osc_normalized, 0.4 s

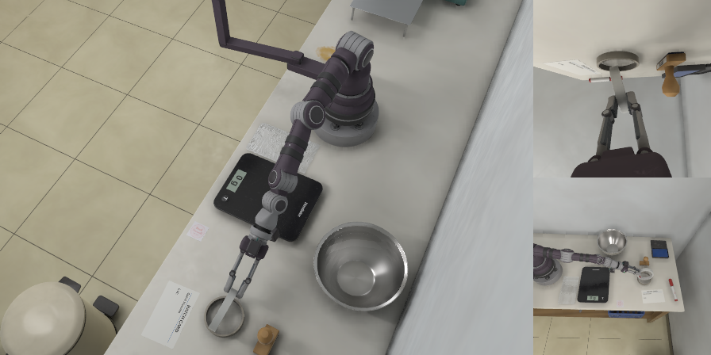R 535 -15 82, 88 -3 -47, -6 98 -19, 15. Camera 759 216 1066, -42 -26 -87, -46 89 -4

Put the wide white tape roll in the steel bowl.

[-0.128, 0.002, 0.020, 0.016, 0.320, -0.003, 0.99]
